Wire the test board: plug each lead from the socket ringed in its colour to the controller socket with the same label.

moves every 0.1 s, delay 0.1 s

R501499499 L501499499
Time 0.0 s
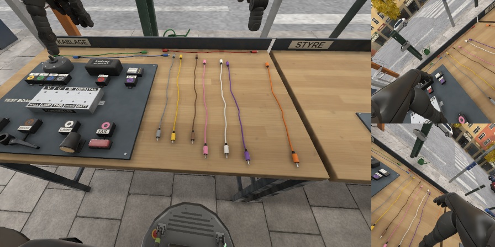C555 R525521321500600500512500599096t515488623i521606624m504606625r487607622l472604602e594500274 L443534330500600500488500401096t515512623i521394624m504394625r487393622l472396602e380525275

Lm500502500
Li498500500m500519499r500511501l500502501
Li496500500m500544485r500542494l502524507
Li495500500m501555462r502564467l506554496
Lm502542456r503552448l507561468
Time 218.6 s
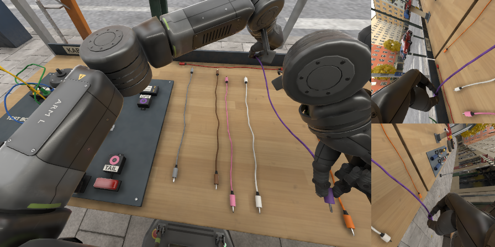C555 R563569265495586449600501491001t514536624i516559626m506545563r490543556l478542551e602494259 L557569373489586550403500477001t514465625i516442626m507455565r490457557l478458552e468538313

R507472514517492499500t501509498 L454472500484478494500i501509497
R506474517517491500500 L453473498485478492500t501489496i501511496l500500499
R505475520517489500500 L451474496486477491500t501491497i501509497m500500499
R505475523517488501500 L449476494487477490500t501489496i502511496
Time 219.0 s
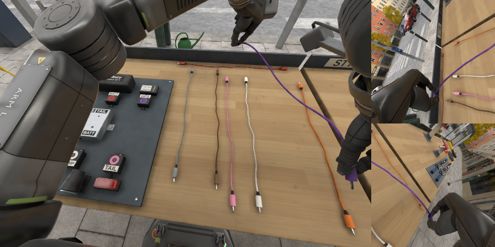C555 R567558272500596471600501503001t514536624i516558626m506545563r490543556l478542551e605491248 L539558372486596525414500448001t514465625i516442626m507455564r490457557l478458552e457530313

R504476525517487502500i501491497 L449476491487478490500t501487496i502513496
R502478527516485503500i501492497 L451478489488478489500t501486495i502514495
R499480530517484503500 L452479486489478487500t501484494i502516494
R495483533517482504500t501510497i501491497 L456482483490479486500t502482493i503518493r500500499
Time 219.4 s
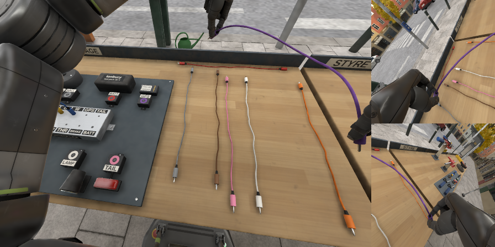C555 R569549283500600494598501522001t514536624i516559626m506545563r490543556l478542551e611494242 L519549368496600504436500423001t514464624i516442626m507455563r490457556l478458551e439527313

R492484536516480506500t501511496i501489497 L457484481491480486500
R490485538516479507500t502513495i502488496e517521506 L460485479492481485500
R488487539515478508500t502514495i502485495e518524509 L463486478493482485500
R485489539514477509500t502515495i503484494r500500499e518528512 L467488477493483485500
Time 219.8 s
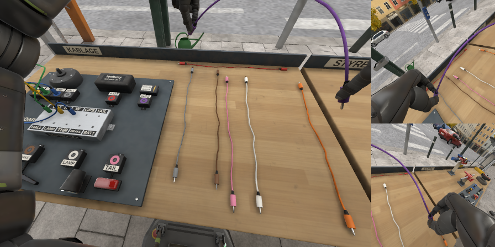C555 R566542299491598516588501547000t514536624i516559626m506545563r490543556l478542551e617500242 L502542360517598494460501408000t514464624i516442626m507455563r490457556l478458551e419529310

R482490538513477511500t502517494i503482493e516528511 L472490478494485485500
R477492535512477511500e512523509 L480492480496488485500
R473493533511476512500t503517494 L487492481497491486500
R469495532509475512500 L493494482497493486500t501488496i502513495e478506487
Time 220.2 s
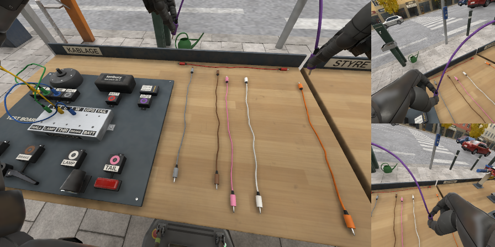C555 R558538315470592527568501573000t513537624i516558626m506545563r490543556l478542551e623510246 L492538351540591493481500402000t514464624i516442626m507455563r490457556l478458551e404532303

R467496531508475512500 L497495483498494486500t501492498i501509497e481507488
R467497530507476512500 L499496484498495487500
R469497528506478513500 L499496485499495488500
R474499523503481511500 L499498487499496490500r500500501
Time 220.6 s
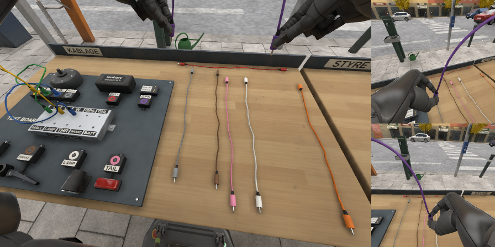C555 R544536329448582522539500592000t514537624i516558626m506545563r490543556l478542551e624516252 L491536345558581495491500400001t514465624i516442626m507455563r490457556l478458551e395536298

R479498518502485509500 L499497490499497492500
R487499510501492506500 L499497494
hold
Rt502512496i502488496 L500499498
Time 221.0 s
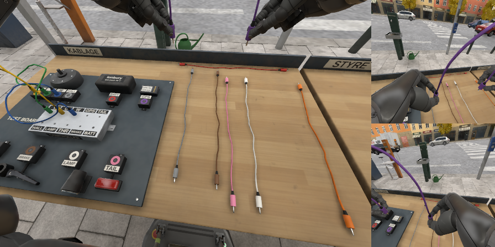C555 R536536336435575512519501598000t514537624i516558626m506545563r490543556l478542551e623521259 L491536341567574497496500400001t514465624i516442626m507455563r490457557l478458551e392538295

Rt501508498i501492498
hold
Rt502508498
hold
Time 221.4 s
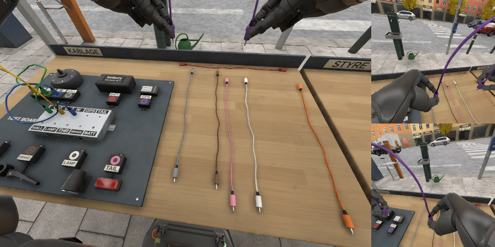C555 R535536336434574512519500598001t513536624i516559626m506545563r490543556l478542551e623521259 L491535341567575497495500400001t514465624i516442626m507455563r490457557l478458551e392538296

R500500498 L501500499
R500500498
hold
hold
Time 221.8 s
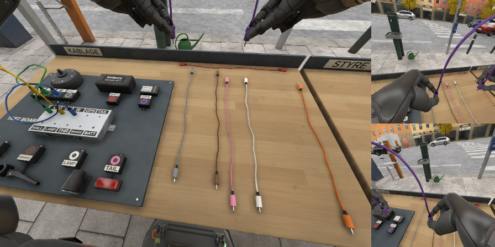C555 R535536336434574512519501598001t514536624i516559626m506545563r490543556l478542551e623521259 L491536341567575497495500400001t514465624i516442626m507455563r490457557l478458551e392539296

R487506500500499500500 L486503504
R473513502t501507498m500500501r500500501 L471508508500502499500i501508498m500500501l501500501
R459520504500499499500i501492498l501499501e480491524 L456512512500503499500i501507498
R451523505501499499500m500500502e474490528 L447514514501503500500e473516471
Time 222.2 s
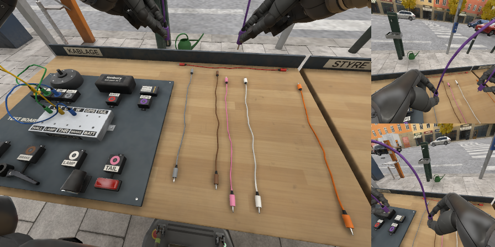C555 R530539337434574512518501598001t514536624i516559626m506545563r490543556l478542551e621521262 L486538343567574496494499400001t514465624i516442626m507455563r490457557l478458551e388541293

R446526505501499500500i501493498r500500501e469491533 L442516516501503500500t501492498m500500501r500500501l500501501e473515469
R445527505501499501500e465495536 L441516517500503500500e477515471
R446528505501498500500t501506498l500500501e461498537 L441517517500503500500t501491497i501509497e481513474
R446528506e458502536 L442517517500504500500t501492497e485510476
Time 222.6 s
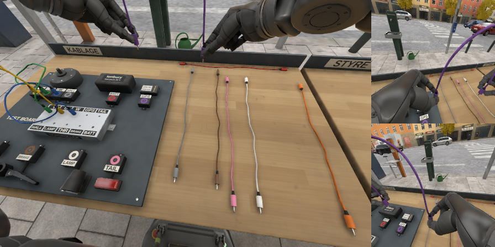C555 R510549339434574511517500599001t514536624i516559626m506545565r490543557l479541552e609517275 L463544349567574493490500401001t514464624i516441626m507455564r490457558l478459552e378547281

R446528506500499500500e454504535 L441517517500504500500t502491497
R446527505500499501500t501508498r500499501e452509533 L442517516500503500500t502489497i502511497m500500499r499500499l500499499
R446527505501499501500t501509497i502492497r500499500e451512530 L442517516501503501500t502488496i502512496
R447528505501499500500t501510497i502490497m500500499r500500499l500500499e450515527 L444518516501504501500t501487496i502513496r500500498
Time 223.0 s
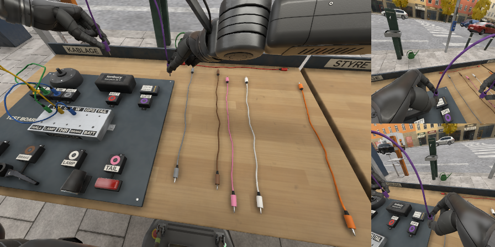C555 R487561341434575510514500599001t514536624i516559626m506545565r490542558l478541553e591518289 L439551356567574490485500401001t514464624i516442626m507455564r490457558l478459552e373550272

R454529505501499500500t501511496i502489496e455518522 L451521514t501486495i502514495m500500499e500503501
R462529504t501512496i501488496m500500498r500501498l500501498e462520517 L461523511500502500500r500499499e501507502
R474530502t502513496i502486495e472521513 L474523506500502501500t502486495
R484528500t502511497i501489496e480521510 L486521503t502489496i502512496
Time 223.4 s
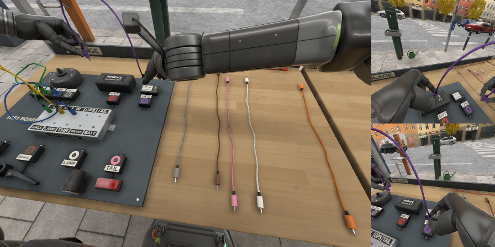C555 R467573343434574509513499599000t513536624i516558626m506545564r490542557l478541552e573525298 L418560362566574487481500402000t514464624i516442626m507455563r490457556l478458551e373552271

R493525500t502507498i501493498e489519507 L494512501t501493498i501508498
R498521499500499500500t502506498i501494498m500500501r500500501l501499501e494516505 Li501507498m500500501r500501501
R501511499m500500502e498508502 Lm500500502l501501501
Rr500499502l501499502 Lr500501502
